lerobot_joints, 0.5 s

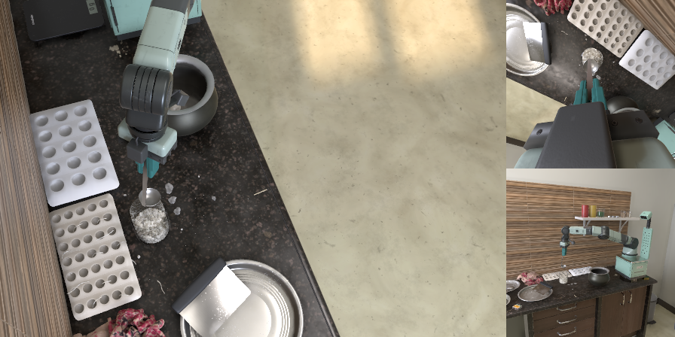R joints -12 69 -65 45 52 84 17, 656 -144 293, 4 -13 -99, -70 -71 7, 10. Camera 1192 -155 1204, -45 19 -87, 34 94 4
{"j1.pos": -12.0, "j2.pos": 68.7, "j3.pos": -65.4, "j4.pos": 44.6, "j5.pos": 52.0, "j6.pos": 83.8, "j7.pos": 17.3, "grip.pos": 11}

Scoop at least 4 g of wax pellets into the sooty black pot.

{"j1.pos": -12.8, "j2.pos": 71.2, "j3.pos": -70.5, "j4.pos": 49.3, "j5.pos": 57.6, "j6.pos": 81.9, "j7.pos": 54.4, "grip.pos": 1}
